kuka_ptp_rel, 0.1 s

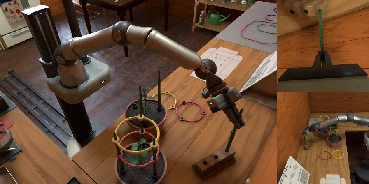R joints -21 60 -18 49 -29 28 56, 893 119 225, 78 -24 -57, 29 96 0, 10. Torso joints 492. Base. Camera 974 -441 815, -53 53 -66, 75 66 -7

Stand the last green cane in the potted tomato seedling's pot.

PTP_REL {A1 0.36, A2 -0.55, A3 0.70, A4 -0.86, A5 0.30, A6 1.16, A7 -1.13}
GRIP(0.0)
